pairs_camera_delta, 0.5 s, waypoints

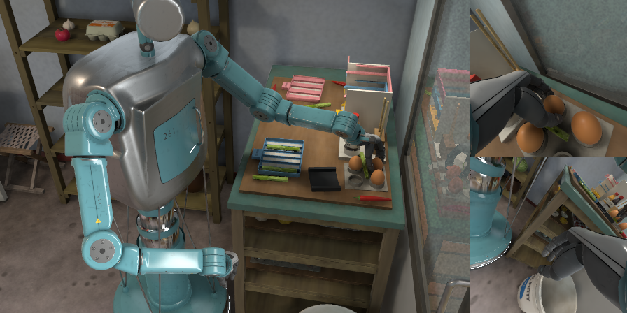R -24 369 1447, 3 80 59, 42 -55 72, 19, tips 15 30 124, 24 64 125, 6 64 126. L 477 22 1643, 29 88 38, -62 48 -63, 39, tips 15 -18 125, 24 -73 125, 7 -72 126. Base. Camera 1836, -3 -81 -59

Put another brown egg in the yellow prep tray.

R: position x=+0 y=+0 z=+0 grip=+1 thumb thumb_x=+0 thumb_y=+0 thumb_z=+0 index index_x=+0 index_y=+0 index_z=+0 middle middle_x=+0 middle_y=+0 middle_z=+0 | L: position x=-5 y=-24 z=-14 rotation rx=+0.5 ry=+0.7 rz=+0.7 grip=-16 thumb thumb_x=+0 thumb_y=-8 thumb_z=-1 index index_x=-1 index_y=+3 index_z=+0 middle middle_x=+0 middle_y=+5 middle_z=-1 | base forward=+0 left=+0 turn_left=+0.0
